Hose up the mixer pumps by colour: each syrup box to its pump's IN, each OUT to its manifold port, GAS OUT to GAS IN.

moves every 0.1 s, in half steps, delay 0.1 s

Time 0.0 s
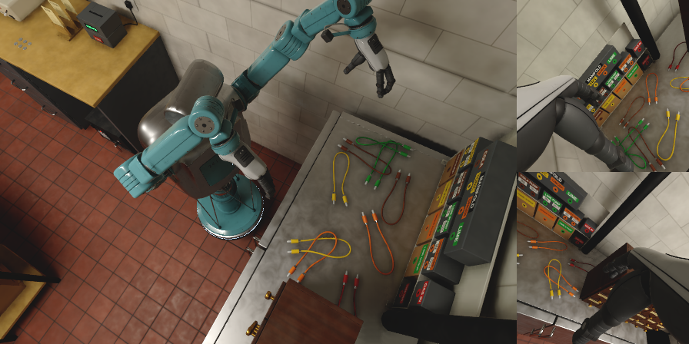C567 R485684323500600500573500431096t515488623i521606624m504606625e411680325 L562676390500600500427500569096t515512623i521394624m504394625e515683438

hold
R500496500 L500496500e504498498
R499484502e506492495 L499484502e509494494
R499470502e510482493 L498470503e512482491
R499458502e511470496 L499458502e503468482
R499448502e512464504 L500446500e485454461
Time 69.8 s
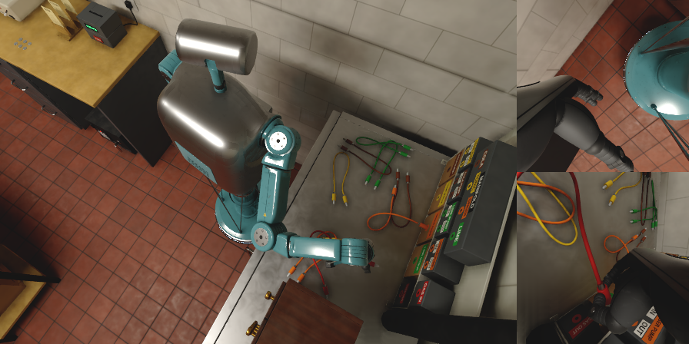C567 R576766274538575446531545584003t518534606i518558608m506545563e497751300 L427906453455566440470425441096t515512623i521394624m504394625e419788454

R557586465496508502500e548530513
R554584465495506504500
R553578467495506504500
R553574467496506502500
R549562472496506502500
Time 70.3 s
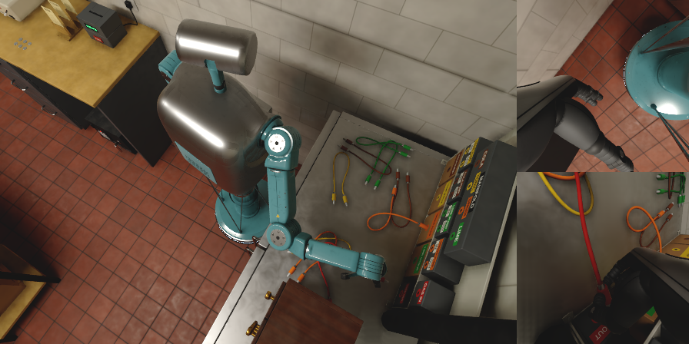C567 R590788264531575441535548580003t518534606i518558608m506545563e510756302 L426906453455566440471425441096t515512623i521394624m504394625e418788454

R543548477
R525526487500502500500
hold
hold
hold
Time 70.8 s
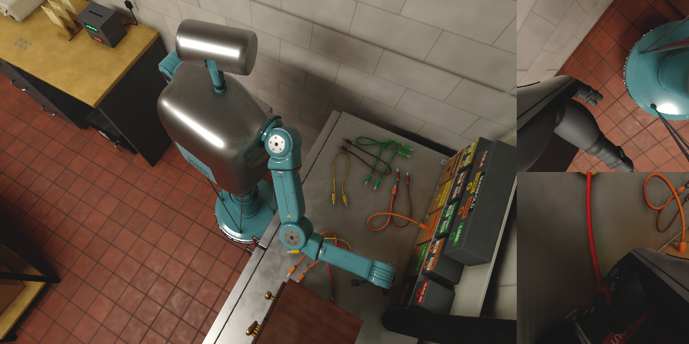C567 R596796260529575440537549579003t518534606i518558608m506545563e516755302 L427906453455566440471425441096t515512623i521394624m504394625e418788454

R502500501
hold
R509500494
R518500489499500502500
R521500489
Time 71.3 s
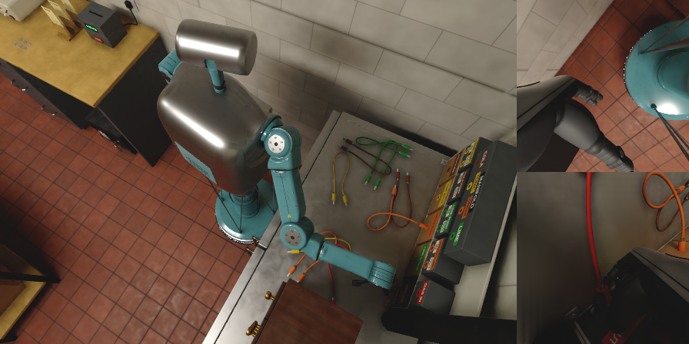C567 R598796259529574440537550579003t518534606i518558608m506545563e518754302 L426906453455566440471425441096t515512623i521394624m504394625e418788454

R517500490
R513500492
R512500494
R509500494
R509498494
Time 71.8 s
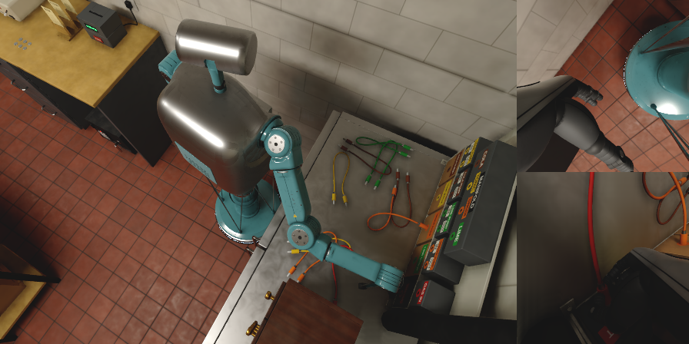C567 R602797257528575440536550579003t519533606i518558608m506545563e523752302 L426906453455566440471425441096t515512623i521394624m504394625e418788454

R509498494
hold
hold
hold
R505498496
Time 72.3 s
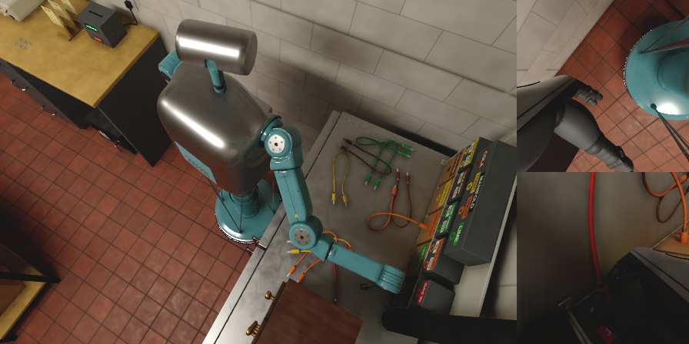C567 R603796256528574440536550579003t519534606i518558608m506545563e524752302 L427906453455566440471425441096t515512623i521394624m504394625e418788454

R509498494t502521489i505479484
R514496491t502523487i505478482
R518494489i506477481
R521494489
R524494488t502522486i505477484
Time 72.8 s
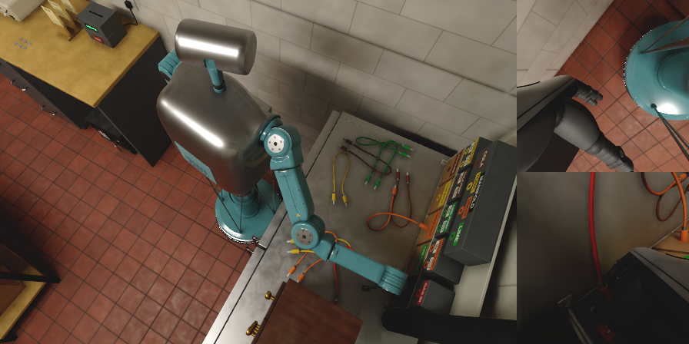C567 R604796255528575440536550579002t519535605i519558608m506545563e526750302 L426906453455566440470425441096t515512623i521394624m504394625e418788454

R526492489
R523490490
hold
hold
R511496496498500499500t500516491i504481488
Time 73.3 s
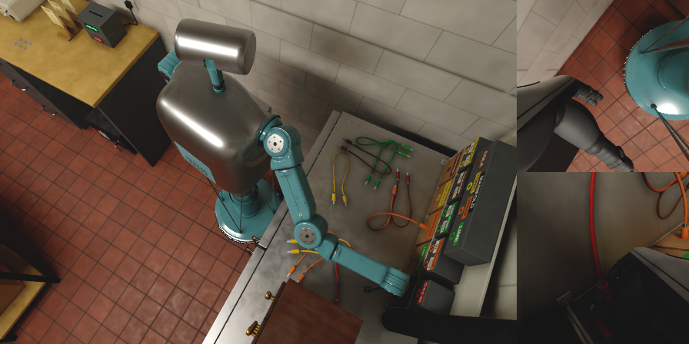C567 R605796255527575440536550579001t521536604i519559608m506545563e528749302 L426906453455566440470425441096t515512623i521394624m504394625e418788454

R503500500500500500500t500506498i501493497
R502500501t500499500i500499500
R502498501t500499500i500501500
R497490508t500498500i500501500
R490480517t500498500i500502499
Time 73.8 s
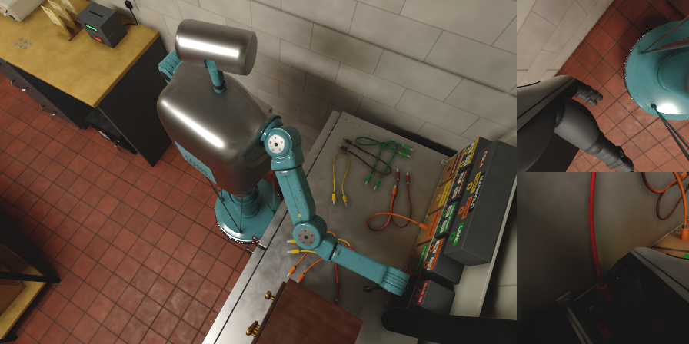C567 R604796255528575440536550579004t521534605i518561609m506545563e527750302 L427906453455566440471425441096t515512623i521394624m504394625e418788454

R479468531t499495500i499506499m500499502
R468464539t498493501i499507499m500499505
R478476526t497495501m500498507
R491492508i500502500m500499507
Rm500500506
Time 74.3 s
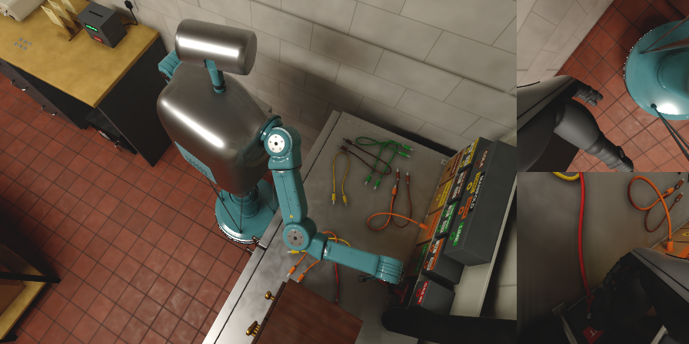C567 R599789262527575440536550579014t518527606i517568608m506543570e519752301 L426906453455566440471425441096t515512623i521394624m504394625e418788454

hold
R499496502500502500500m500500502
R492484514502512497500t500503500i500497499
R484470528508524493500t500501501i500498500m500500501
R479460537509530492500t500503500i500497499m500500499
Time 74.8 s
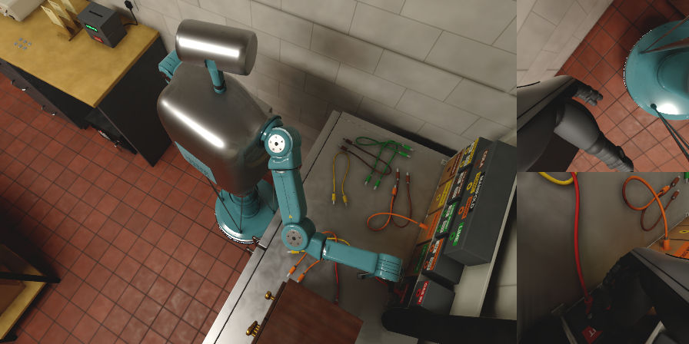C567 R598786265524576439544547576012t518528606i517566607m506543574e516754301 L427906453455566440471425441096t515512623i521394624m504394625e418788454

R483456540508532489500t500499500i500500501m500500501e482524514
R484460538508534489500t500499500
R483462535507536488500t500499500i500501500m500500501
R480466530507534488500
R477470523507534488500
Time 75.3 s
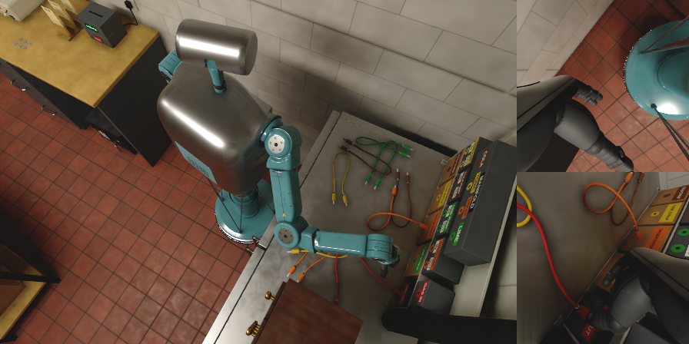C567 R592775275513578439570536561012t518528606i517566608m506543575e511760305 L427906453455566440471425441096t515512623i521394624m504394625e419788454

R470476513505534486500
R466482505502534487500
R459492491502534487500
R454500481502534487500
R449510469502534487500
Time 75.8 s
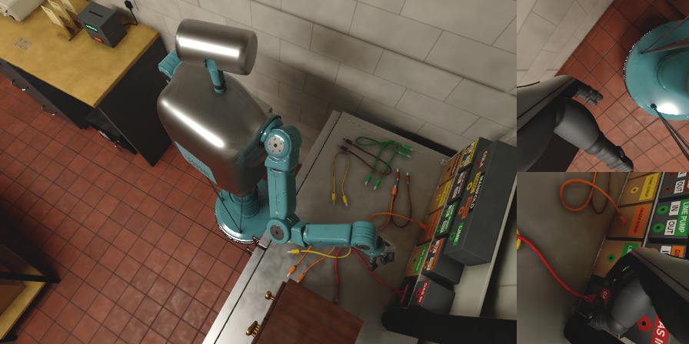C567 R582772275504579438590524536012t518528606i517566607m506543575e504766310 L427906453455566440471425441096t515512623i521394624m504394625e419788454

R446516459500534487500
R441524448498534486500
R437530440498534486500
R436538436498534486500e465528539
R435542433497534488500e473526539
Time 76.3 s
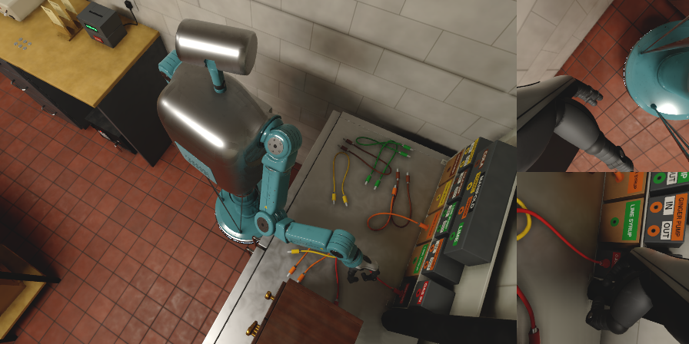C567 R566779261494579438599512506012t518528606i517566607m506543575e494772319 L427906453455566440470425441096t515512623i521394624m504394625e418788454

R440546434494534488500
R446546436494534488500
R455546446493532490500
R467542460494526491500
R483526480496516495500
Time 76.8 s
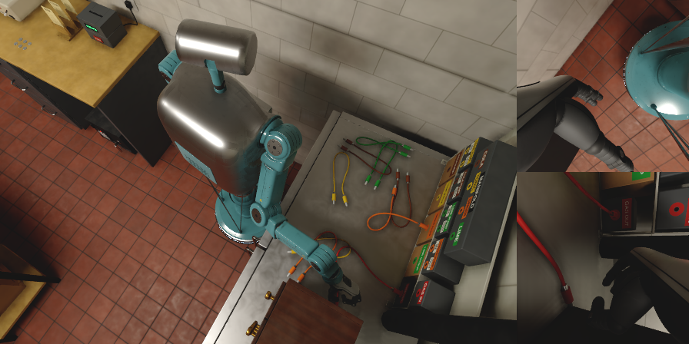C567 R553789247485577438598502479012t518528606i517566607m506543575e490777326 L427906453455566440471425441096t515512623i521394624m504394625e418788454

R495508494
hold
hold
R500518500500502500500
R499534502500506500500
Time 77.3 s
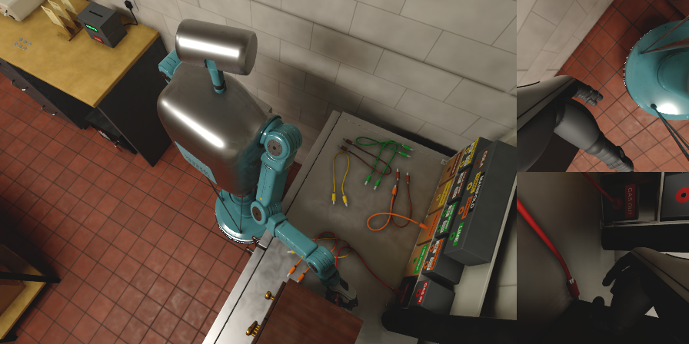C567 R551793245483577438596500474012t518528606i517566607m506543575e491778329 L427906453455566440471425441096t515512623i521394624m504394625e418788454

R499540504500508500500
R499540504500508500500
R499536502
R500530500e506508515
R500524500
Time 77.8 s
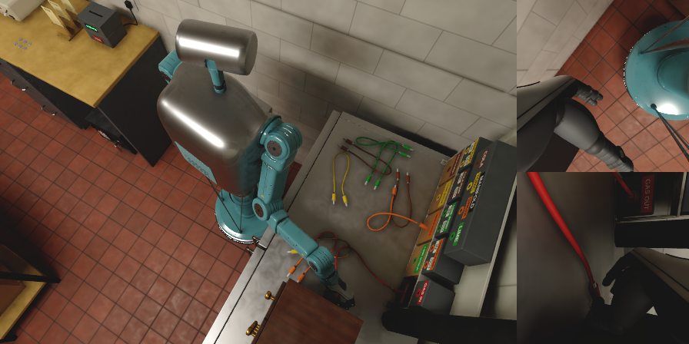C567 R551802245480577439595500469012t518528606i517566607m506543575e492781333 L427906453455566440471425441096t515512623i521394624m504394625e418788454

R500516500
R500510500
R500506500
R500504500
R500504500500500500500
hold
Rt500500501
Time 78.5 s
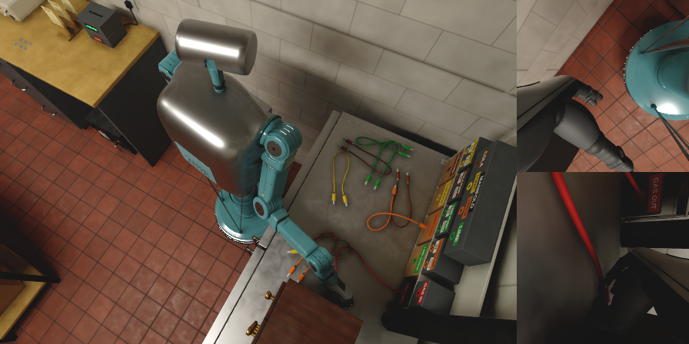C567 R551805245480576439595500469012t517528606i517566607m506543575e493782334 L427906453455566440471425441096t515512623i521394624m504394625e418788454

Rt500502501i500498501
Rt500505501i500496501
Ri501495500
Rt501503500i501495500
Rt501502500i501495500
Ri501495500
Rt501499499i500498499
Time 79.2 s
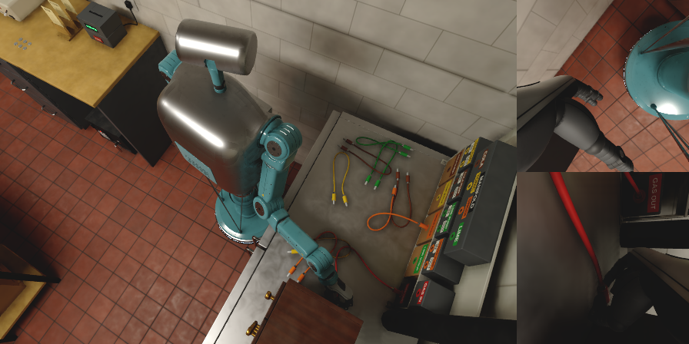C567 R551805245480576438595500469005t517532607i518561608m506543575e493782334 L427906453455566440471425441096t515512623i521394624m504394625e418788454

Rt501505496i501494496m500500497
Rt502511494i502490494
Rt502512494i502489494m500500497
Rt501513494i502487494m500500497
R499496502m500500497
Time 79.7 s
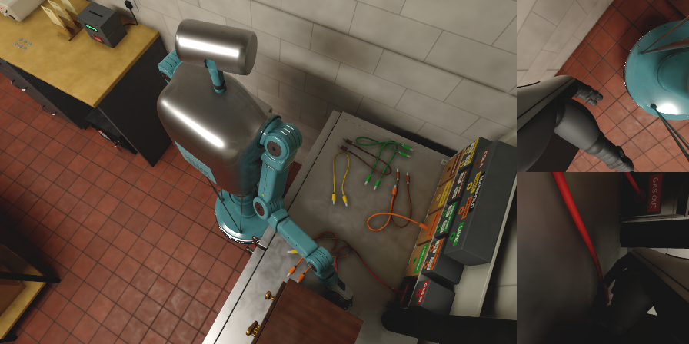C567 R551805245480576439595500469003t518533605i518560607m506543571e493782334 L427906453455566440471425441096t515512623i521394624m504394625e418788454

R500488503m500500497
R501474506t501511495i502488494m500500497
R504462508t501507497i502492496m500500497
R503454510t500505498i501494497m500500497
R503454510m500500497
